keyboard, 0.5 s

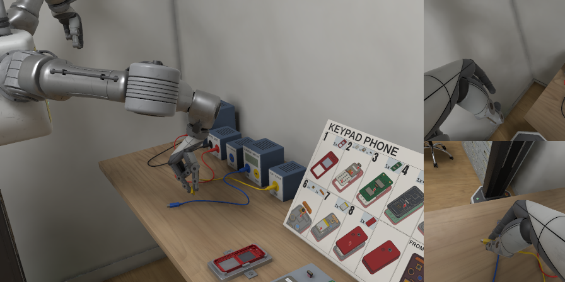R -106 593 1116, 23 94 -27, -92 30 26, 0, tips 17 39 135, 18 57 136, 7 48 68, -11 47 60. L -455 239 1481, 8 100 -3, 12 -4 -99, 10, tips 17 -32 122, 18 -69 123, 7 -47 80, -11 -43 71. Base. Camera 670, -3 38 92, 100 8 0

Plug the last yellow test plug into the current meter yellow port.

R> d17 r7 w11 i9 q9 l15 index 0 -1 -1 L> x1
